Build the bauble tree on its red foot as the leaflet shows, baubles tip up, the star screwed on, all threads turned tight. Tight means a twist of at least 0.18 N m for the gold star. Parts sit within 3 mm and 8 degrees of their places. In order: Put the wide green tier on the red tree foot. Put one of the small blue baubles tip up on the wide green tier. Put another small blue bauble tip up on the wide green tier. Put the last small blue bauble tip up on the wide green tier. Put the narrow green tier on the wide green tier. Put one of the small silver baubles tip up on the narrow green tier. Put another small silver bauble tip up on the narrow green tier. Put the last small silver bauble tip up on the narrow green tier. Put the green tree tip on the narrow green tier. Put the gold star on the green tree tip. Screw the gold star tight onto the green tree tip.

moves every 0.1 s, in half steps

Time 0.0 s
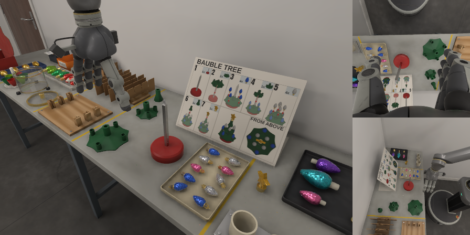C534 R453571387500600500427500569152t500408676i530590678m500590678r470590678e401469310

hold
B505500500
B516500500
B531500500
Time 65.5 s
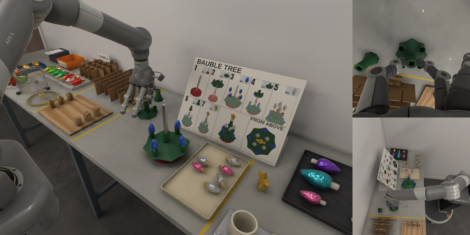C534 R466629471500600500452500412024t500476676i530624657m500523678r470623658e410517403

Rt500510497i500493506r500492506
R499488498t500510497i500492506m500486495r500492506
R501468497i500492506r500492506
R506442488i500492506r500492505
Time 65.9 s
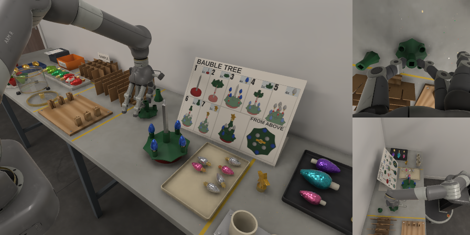C534 R466626471500600500452500412023t500477676i530614665m500523678r470613666e409515402

R512420470i500492505r500492505
R519408451500502500500i500492505r500492505
R524402435500504500500i500492505r500492505
R530404423i500492504r500492504
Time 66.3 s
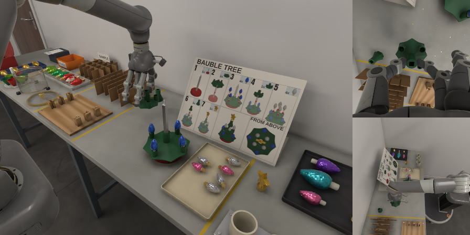C534 R470607461501600501451501413023t500477676i530605672m500523678r470603672e408502393

R532408415498504501500r500492504
R533412413
R535416412498504501500i500495502r500496502
R535420407498504501500
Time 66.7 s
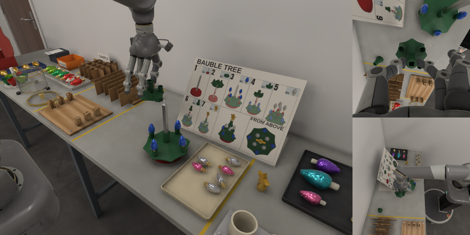C534 R478587443500600501449501414023t500477676i530598675m500523678r470596676e409487378

R536422405497504499500
R537426402496504500500
R539432401496504502500
R541446400498506501500
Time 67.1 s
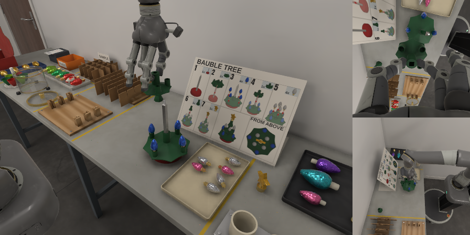C534 R486571421500600501446501416023t500477676i530595676m500523678r470595676e411476362

R539464401498506501500
R530492423
R518522458497502499500
R506530486
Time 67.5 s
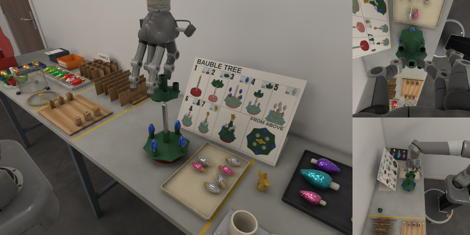C534 R492569405500600501444501417023t500477676i530595676m500523678r470595676e413472353

R501516497
hold
hold
R500500500
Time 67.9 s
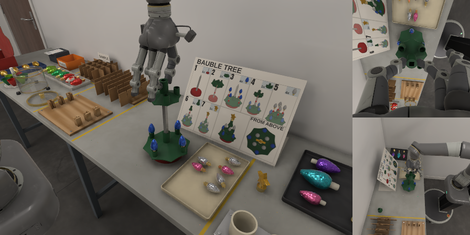C534 R493571405500600500444500417023t500477676i530595676m500523678r470595676e413472354

R498504501
R501510502499502503500
R502516504
R502522504
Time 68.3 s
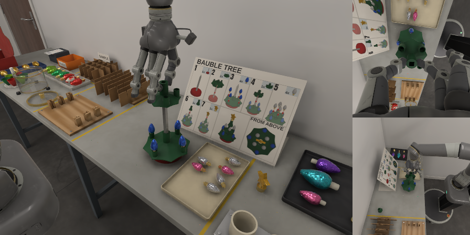C534 R493573405499600499443499418023t500477676i530595676m500523678r470595676e414473356

R500524500
R499522498
R500524500
R498526501
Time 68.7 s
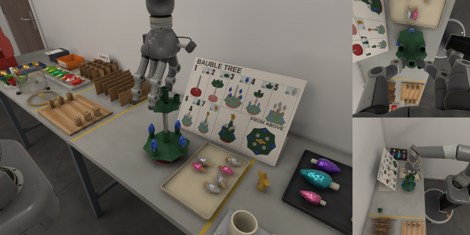C534 R493578405499600499443499418023t500477676i530595676m500523678r470595676e414474358

R500532500
R500540500
R502552499
R500564500
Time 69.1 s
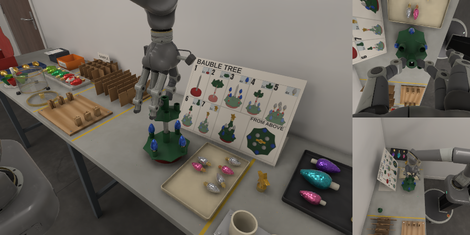C534 R493588405499600499443499418023t500477676i530595676m500523678r470595676e415477363

R500570500
R500572500
R500562500
R500542500
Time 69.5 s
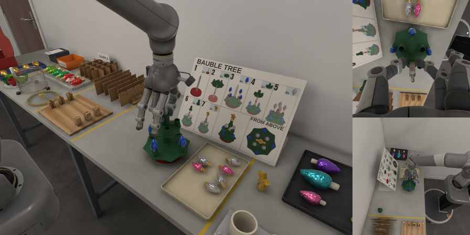C534 R493603405499600499443498418023t500477676i530595676m500523678r470595676e417482370

R500522500
hold
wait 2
R500502500t500507498m500489497
Rt500502499m500496499
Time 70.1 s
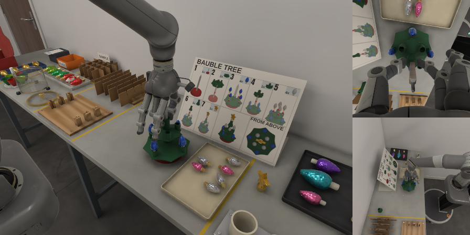C534 R493606405499600499443499418024t500477676i530595676m500524678r470595676e418482372

Rt500499500m500501500
R500498500t500498500m500502500
R500478500t500497500m500503500
R501456497500502500500t500496500m500504500
R512436488498508501500t500494500i500514493r500514492
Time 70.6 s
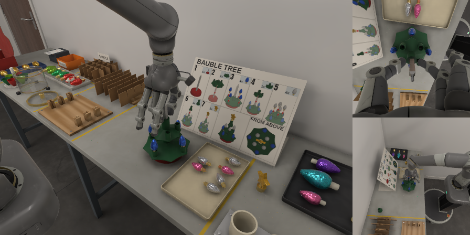C534 R493599405499600499442499419031t500473676i530595676m500528678r470595676e417481369

R528432475496516500500i500520489m500501500r500517491
R557462452493528499500i500522486r500517490
R579498433493536499500i500515489r500514490
R586524425493538499500i500510492r500513490
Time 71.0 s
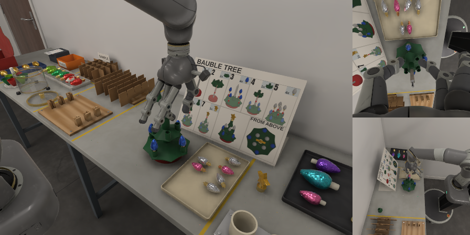C534 R504593395499600495428496431036t500469676i530618663m500529678r470614665e420481369

R586538425493538499500i500506495
R581550428492536497500i500504497r500506495
R578558431492534497500
R573568436494534496500i500501499
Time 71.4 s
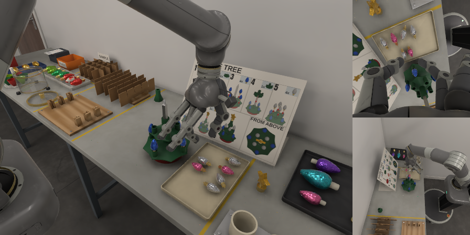C534 R524605378497599489410493458036t500469676i530625657m500529678r470624657e435492379

R568574438493532495500
R558578450493526495500
R543580461496522495500i500503497
R524568477498514496500
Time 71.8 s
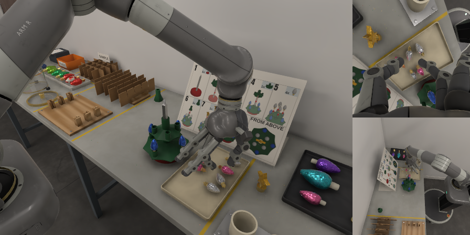C534 R536623367497599485403493476036t500469676i530622660m500529678r470624657e450506385

R510550493498506496500
R500524500
hold
R500500500
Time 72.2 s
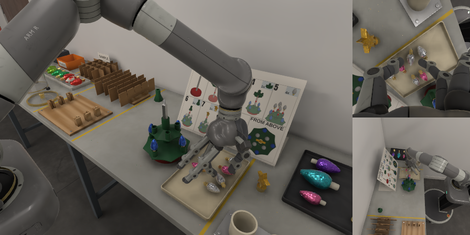C534 R536627367498599485403495478036t500469676i530622659m500529678r470624657e452511387

hold
hold
hold
R498516501t500501500i500503497m500498500e505502497
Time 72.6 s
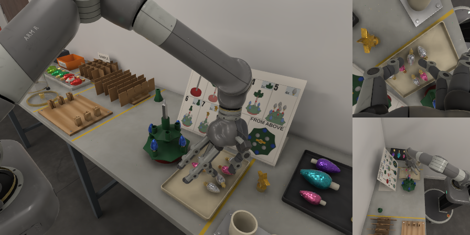C534 R536628367498599485403495478036t500469676i530622659m500528678r470625657e452511387

R498532501t500504499i500501499m500493498r500497502
R500536500t500501500i500503497m500498500r500500501
R500532500t500504499i500502498m500494498r500498502
R498524501t500501501i500504497m500501501r500502499
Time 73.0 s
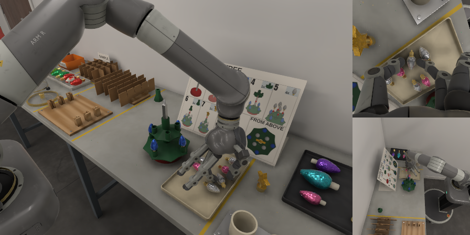C534 R536635367498599485403494478028t500472675i530621661m500523677r470623658e454514387

R500516500t500503499i500503497m500496499r500500501
Rt500499500i500503497m500502501r500501499
Rt500500501i500502498
Rt500500501
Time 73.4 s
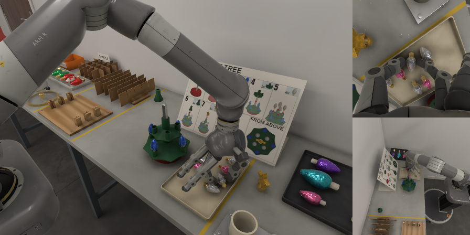C534 R536637367498599485403495478029t500472676i530624657m500524678r470624657e455515388

hold
hold
Rt500505500m500496500
hold
Rt500505500m500495500
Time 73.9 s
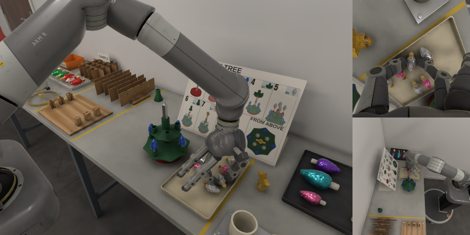C534 R536637367498599485403495478025t500475676i530624657m500523678r470624657e455515388

Rt500503499i500499501m500497499r500499501
Rt500505498i500493506m500493497r500493506
hold
R500496500t500505498i500492506m500492498r500492506
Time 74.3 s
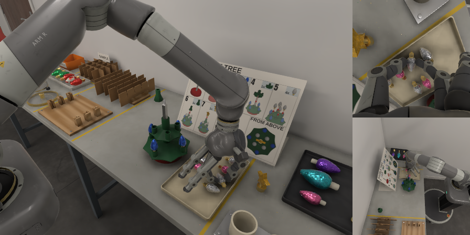C534 R536637367498599485403495478020t500477676i530619662m500521677r470619662e455515388

R500480500i500492506m500493498r500492506
R498458501503500501500i500492506r500492506
R493434508508494512500i500492505r500492505
R486418518517486525500i500492505r500492505
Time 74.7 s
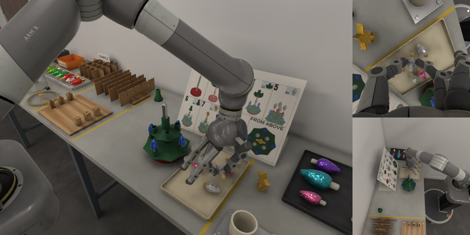C534 R535625369493599489404490474020t500478676i530608669m500521678r470608669e454509385

R478418528526478536500i500493504r500493504
R470424539534474543500i500493504r500493504
R465434546540472545500
R463442551542474546500
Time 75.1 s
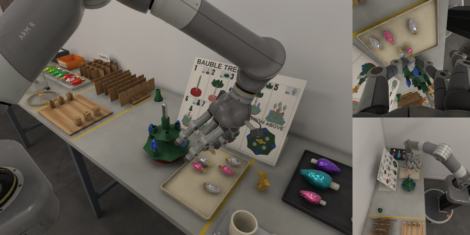C534 R527609378463592510417472451020t500478676i530601673m500521678r470601673e463502370

R459448553546474544500
R457454554552476544500
R457462554554478543500
R457470554558480541500
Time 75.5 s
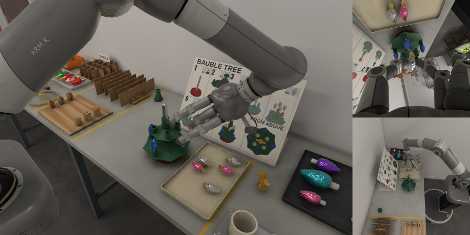C534 R517599390434568530438472427020t500477676i530601674m500521678r470601674e475505359

R456480557559482540500
R455490555561484539500
R458506551562490537500
R465524546558494532500
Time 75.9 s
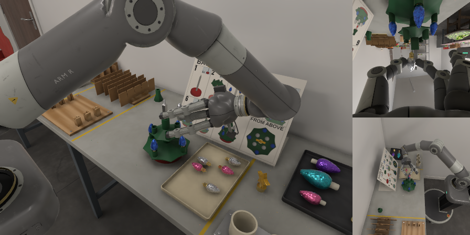C534 R508597401417535543451490413020t500477676i530601674m500521678r470601674e487516350

R476538529540498523500
R491542513522500514500
R497526504
hold
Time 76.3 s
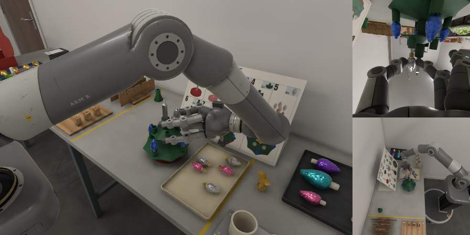C534 R505604405413516547453502412020t500477676i530601674m500521678r470601674e495528347

R497500499
hold
R500502500
R501508502499500503500
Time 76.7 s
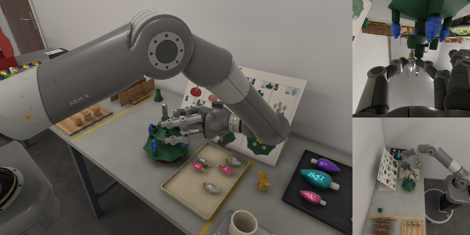C534 R505604405413516547452502412020t500477676i530601674m500521678r470601674e495528347

R500514504497500504500
R499520503
R498522501
R499518498500500491500
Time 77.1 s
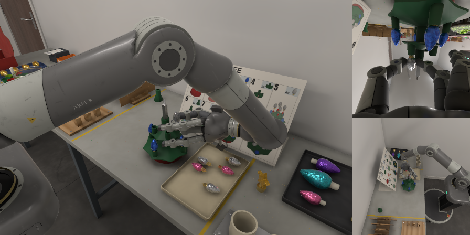C534 R505608405413515547453500412020t500478676i530601674m500521678r470601674e496532348

R497512499498500483500
R496504502498500487500
R498500501
hold
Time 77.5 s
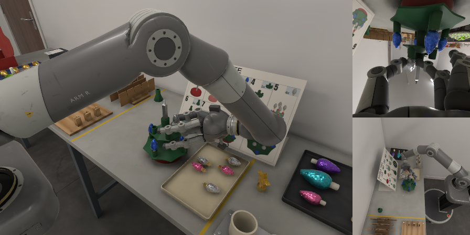C534 R505610405415522547453504412020t500478675i530601674m500521678r470601674e494528350

hold
hold
hold
Rt500502500m500496499
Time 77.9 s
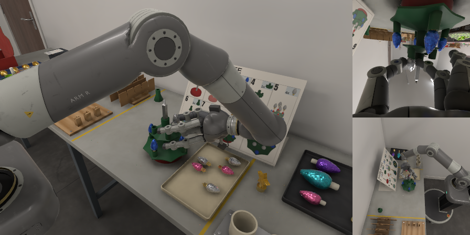C534 R504610405415522547453504412020t500478675i530601674m500521678r470601674e494528350

Rt500499500m500499500
Rt500498500m500502500
Rt500497500m500503500
Rt500497500m500504500
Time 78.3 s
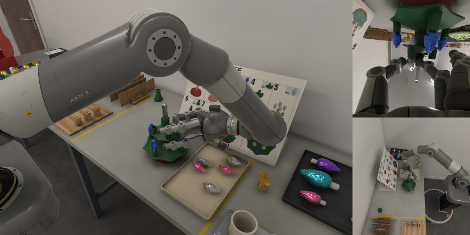C534 R504610405415522547453504412024t500475676i530601674m500523678r470601674e494528350

Rt500495500i500507496m500505500r500507496
Rt500495500i500515491m500504500r500515491
Ri500516489m500503500r500516489
Ri500515489r500515489
